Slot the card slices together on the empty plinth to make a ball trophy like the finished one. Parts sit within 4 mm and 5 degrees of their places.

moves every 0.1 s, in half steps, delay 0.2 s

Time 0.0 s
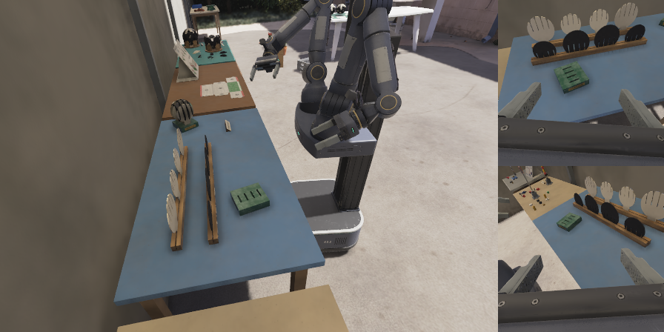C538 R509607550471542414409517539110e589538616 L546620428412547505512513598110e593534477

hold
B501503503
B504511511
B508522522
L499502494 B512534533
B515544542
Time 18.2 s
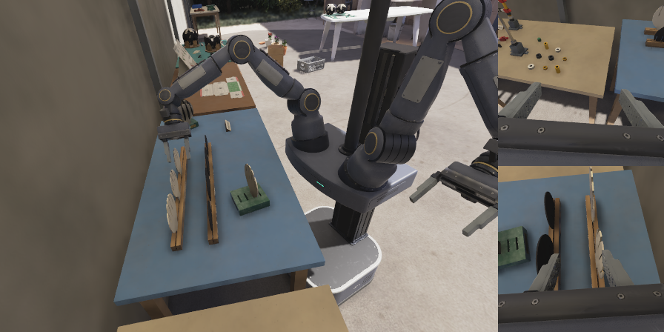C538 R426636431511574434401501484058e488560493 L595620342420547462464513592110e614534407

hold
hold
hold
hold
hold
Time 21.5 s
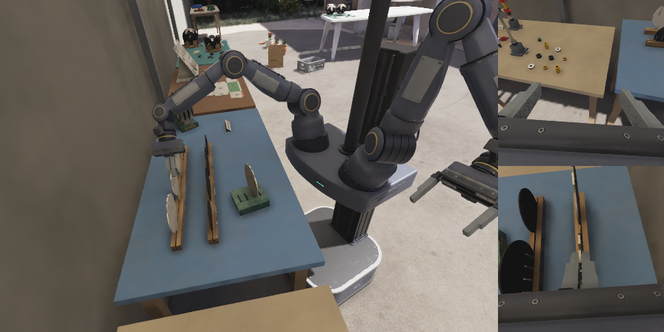C538 R420646423510574434401500485002e481570486 L595620342420547462464513592110e614534407

R538382512500496500500
R564396522500494500500
R588414530498492500500
R606442535500490500500
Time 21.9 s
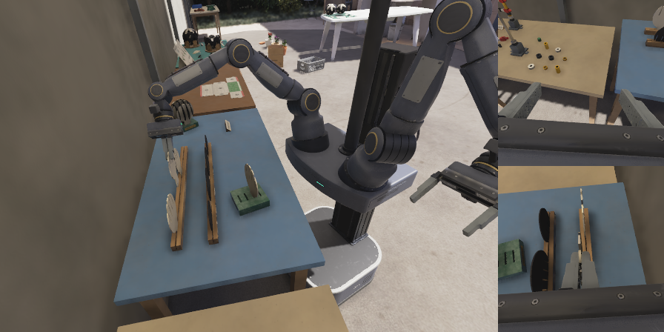C538 R424626424511574434401500484002e488560488 L595620342420547462464513592110e614534407

R620458539500488500500
R624470541500488498500
R624472541500488498500
R626472541502488498500
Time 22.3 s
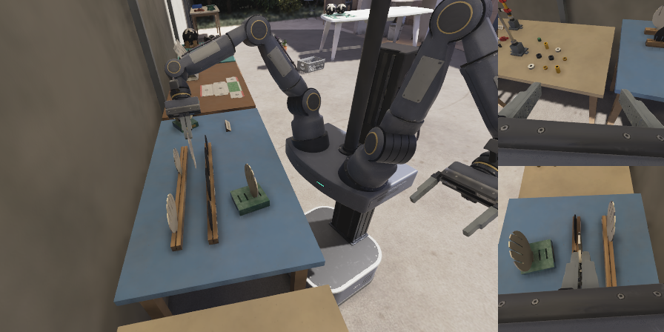C538 R445612431515574435403499477002e505546499 L596620342420547462464513592110e614534407

R622472539502488500500
R616480531500488500500
R610492521500490500500
R592516496500492498500
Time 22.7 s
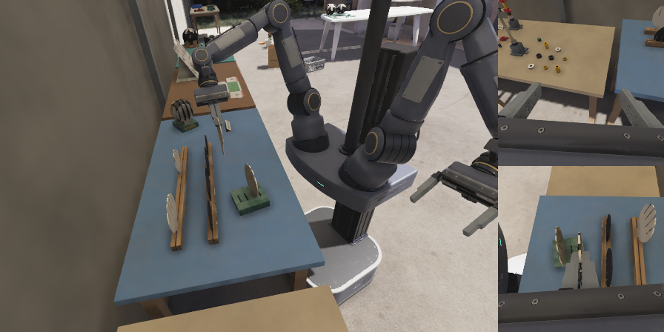C538 R470606439520574436405500470002e524538513 L596620342420547462464513592110e614534407

R572542470
R552568446
R538586434500498500500
R528590436
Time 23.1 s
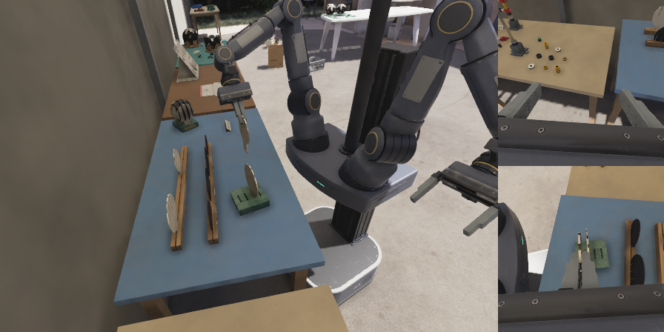C538 R490609439524574437406500465002e534538520 L596620342420547462464513592110e614534407

R522590444
R514586460
R510582474
R506562488
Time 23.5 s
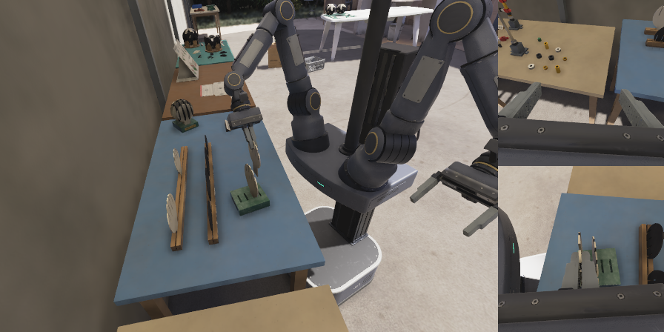C538 R496627426525574438407500464002e524538511 L596620342420547462464513592110e614534407

R502540496
R500520500
hold
hold
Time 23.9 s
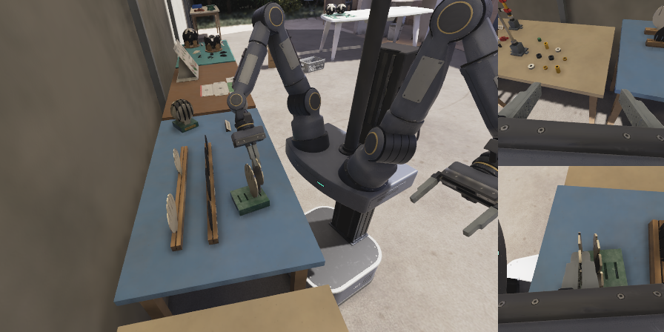C538 R498641422524574437407500464002e515541503 L596620342420547462464513592110e614534407

hold
R500500502
R498502502
R498506502
R500508502
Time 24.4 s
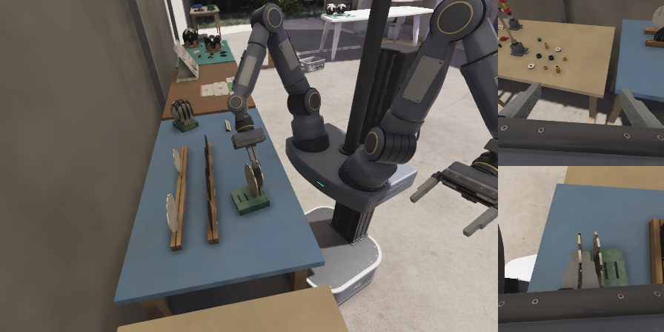C538 R498642422524574437407500464002e514541502 L596620342420547462464513592110e614534407

R502510502
R502510500
R500512500
R500512502
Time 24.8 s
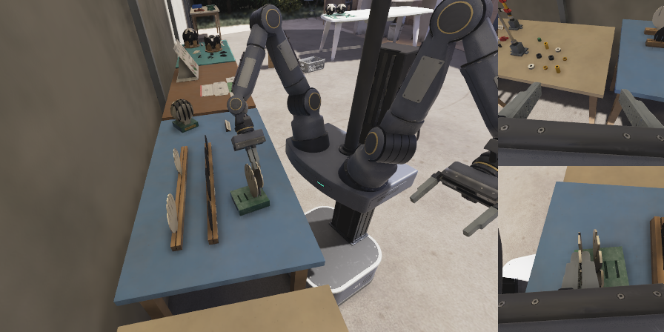C538 R497644422524574437407500464002e513542502 L596620342420547462464513592110e614534407

R500512502
R502512502
R500512502
R500512502
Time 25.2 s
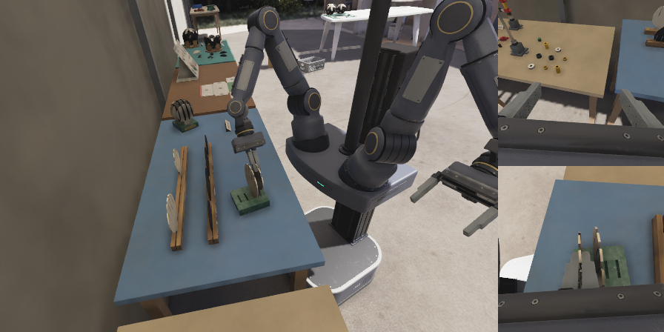C538 R497646422524574437407500464002e511543501 L596620342420547462464513592110e614534407

R500510500
R502508500
hold
R502502502
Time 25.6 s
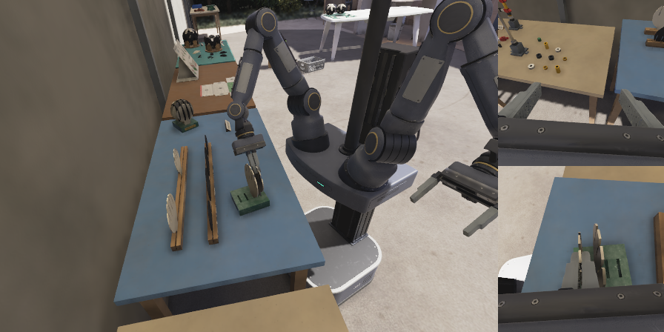C538 R497649422524574437407500464002e509544500 L596620342420547462464513592110e614534407

R500502502
hold
R500500500
hold
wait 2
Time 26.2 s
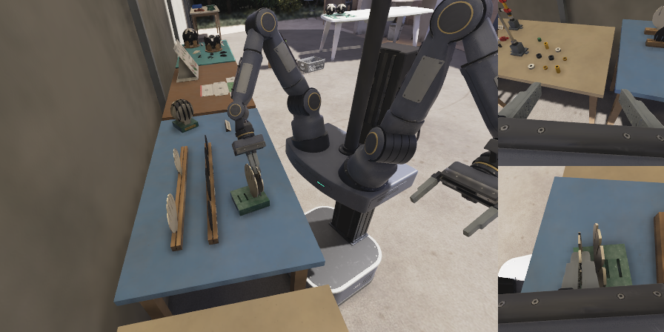C538 R497649422524574437407500464002e508544500 L596620342420547462464513592110e614534407

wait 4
R500500502500500500510
hold
hold
hold
R502496500
R502484500
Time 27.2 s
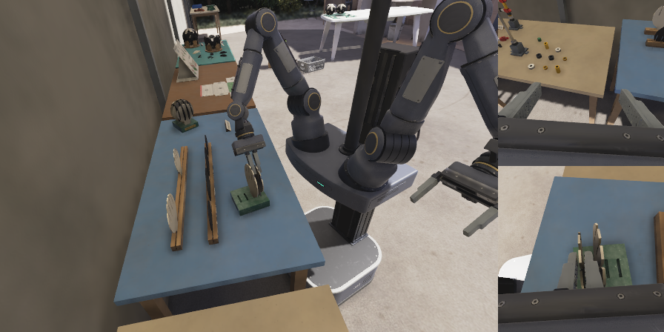C538 R497649422524574437407500464012e508544500 L596620342420547462464513592110e614534407

R502468502
R500442502
R496424500500502502507
R482426492
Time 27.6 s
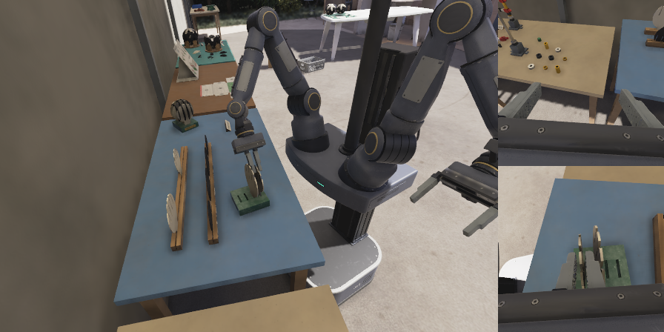C538 R497646422525574437407501464012e511542501 L596620342420547462464513592110e614534407

R462442484500504500523
R428464470500506498500
R400484459498508498523
R384500453498510500500
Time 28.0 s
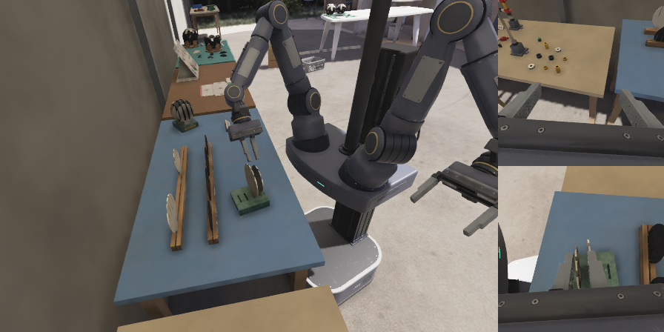C538 R492630420523574437406500466032e517540503 L596620342420547462464513592110e614534407

R382506453498512500507
R378506451498512500500
R378508451498512500504
R380508451498512502500
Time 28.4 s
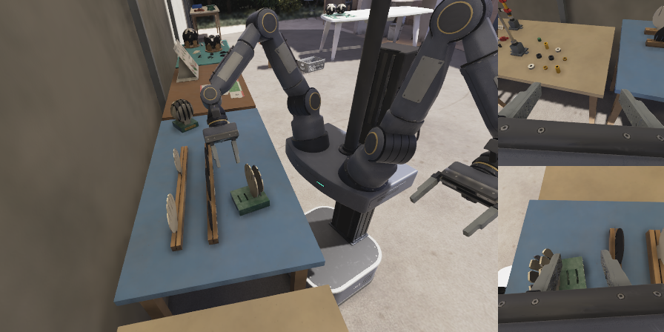C538 R471630411519574435404501472055e508544494 L596620342420547462464513592110e614534407

R382508451498512502500
R392506457496510500500
R410504462496508500500
R436502474498506502500
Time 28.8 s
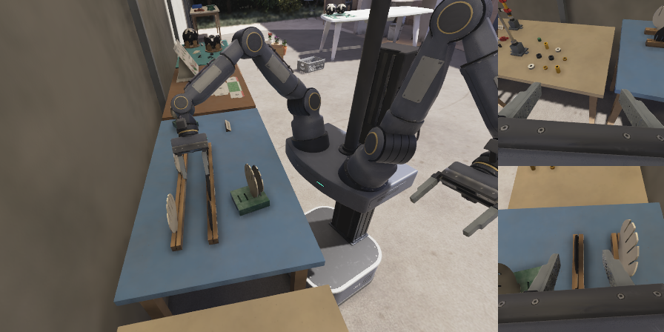C538 R446632401514573434402500480059e495555481 L596620342420547462464513592110e614534407

R462500484500504502500
hold
R496500500498502500500
hold
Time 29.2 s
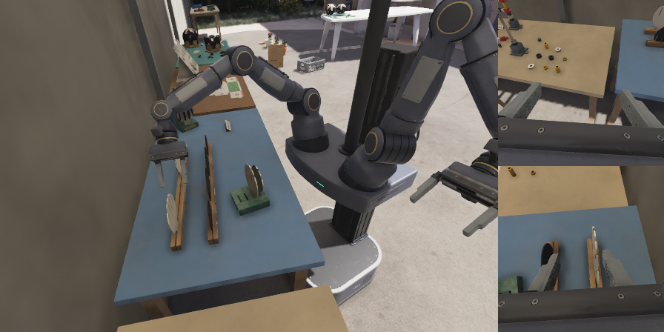C538 R431633394511573433401500484059e487566474 L596620342420547462464513592110e614534407

hold
R498504498500500500496
R494510492500500500482
R486526482
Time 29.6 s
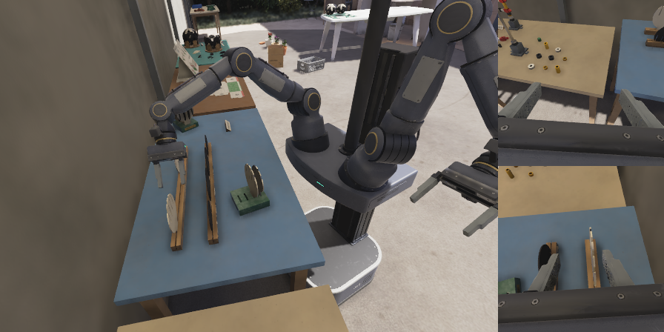C538 R430633394511572432401500484059e487566474 L596620342420547462464513592110e614534407

R480536476500500502465
R480544472
R486544472500502500484
R496534478
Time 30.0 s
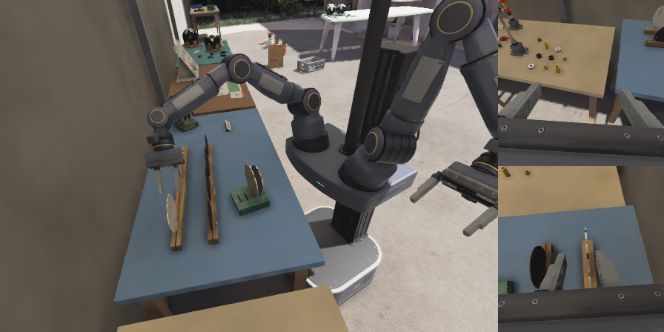C538 R427639390511573432401500484026e483574469 L595620342420547462464513592110e614534407

R502522486
hold
R502502500
hold
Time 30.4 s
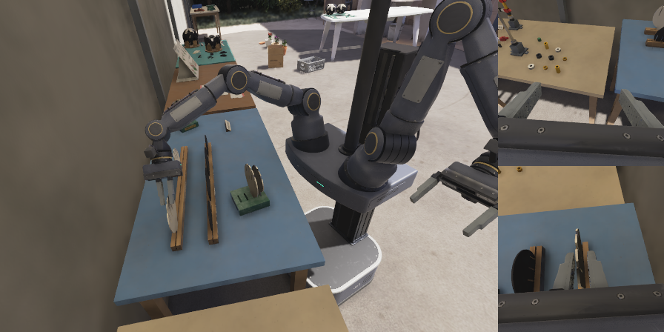C538 R426646386511573432401500485017e482578467 L595620342420547462464513592110e614534407

R500498502500500502483
hold
R502498502
hold
hold
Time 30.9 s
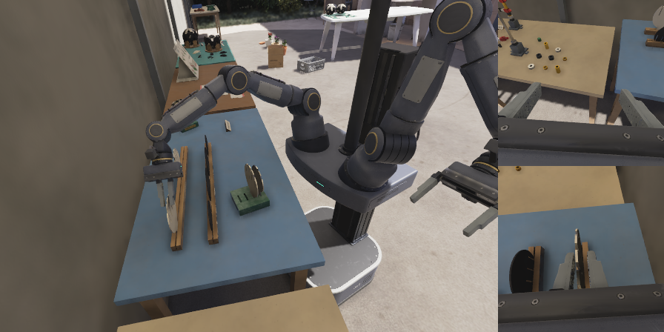C538 R426646386510573432401500485017e482578467 L596620342420547462464513592110e614534407

hold
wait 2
R500486502
R500470502
R502442502
